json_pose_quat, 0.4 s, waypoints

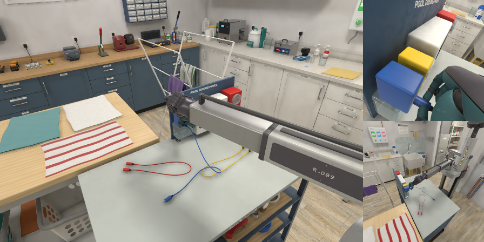R 852 115 130, 34 13 -93, 7 -99 -11, 0, tips 17 37 104, 19 59 104, 7 32 70, -8 29 64, -17 31 56. Base. Camera 87 557 708, 74 -41 -53, -51 -86 -4
{"arm": {"position": [0.852, 0.115, 0.130], "rotation": [0.061, -0.983, -0.027, -0.174], "gripper": 0.000, "thumb": [0.017, 0.037, 0.104], "index": [0.019, 0.059, 0.104], "middle": [0.007, 0.032, 0.070], "ring": [-0.008, 0.029, 0.064], "little": [-0.017, 0.031, 0.056]}, "base": [0.000, 0.000, 0.000]}

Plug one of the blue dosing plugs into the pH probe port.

{"arm": {"position": [0.849, 0.114, 0.129], "rotation": [0.061, -0.983, -0.029, -0.172], "gripper": 0.001, "thumb": [0.021, 0.057, 0.089], "index": [0.024, 0.038, 0.088], "middle": [0.007, 0.032, 0.069], "ring": [-0.008, 0.028, 0.062], "little": [-0.016, 0.031, 0.056]}}
